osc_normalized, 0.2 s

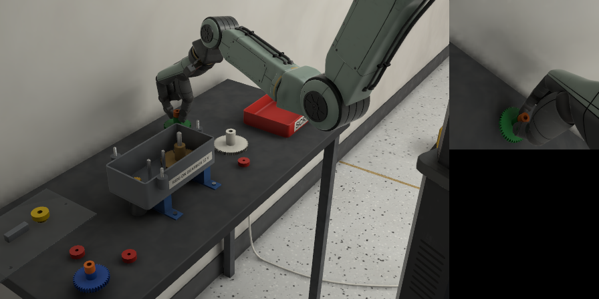R 663 135 864, 0 0 -100, 91 41 0, 6, tips 20 38 149, 21 71 150, 8 54 76, -13 51 68. Camera -471 643 1528, 74 -42 -53, -50 -87 0

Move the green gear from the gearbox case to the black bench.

[0.007, -0.003, -0.058, 0.000, 0.000, 0.000, 1.00, 0.000, 0.000, 0.000, 0.000, 0.000, 0.000, 0.000, 0.000, 0.000, 0.000, 0.000, 0.000]
